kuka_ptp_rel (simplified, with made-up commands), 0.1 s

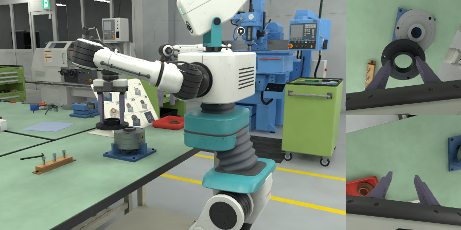R joints 117 55 -107 109 -74 90 -108, 425 -260 978, 0 0 -100, 35 94 0, 64. L joints 110 35 -101 103 -74 87 -1, 441 139 964, -1 1 -100, -92 -39 0, 70. Torso joints 323. Base. Camera -457 1191 1256, 49 -85 -20, -86 -50 0

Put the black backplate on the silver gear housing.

R: PTP_REL {A1 -0.23, A2 0.06, A3 -0.14, A4 0.18, A5 -0.26, A6 -0.30, A7 0.08}
R: GRIP(64.9)
L: PTP_REL {A1 -0.49, A2 -3.49, A3 0.53, A4 -0.68, A5 0.08, A6 -0.60, A7 2.78}
L: GRIP(59.6)
SET_torso({t1 2.6})
